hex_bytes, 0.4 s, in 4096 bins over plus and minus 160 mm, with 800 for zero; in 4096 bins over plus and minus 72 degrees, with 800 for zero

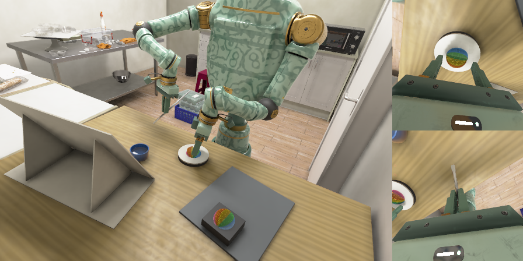R -102 456 866, -8 99 -6, -58 0 82, 6. L 38 500 671, -23 97 3, -17 -1 -99, 68. Base. Camera 554, 4 54 84, 100 -7 0

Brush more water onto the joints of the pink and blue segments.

800800800800800800FFF7B27FF8637F79497F9616800800800
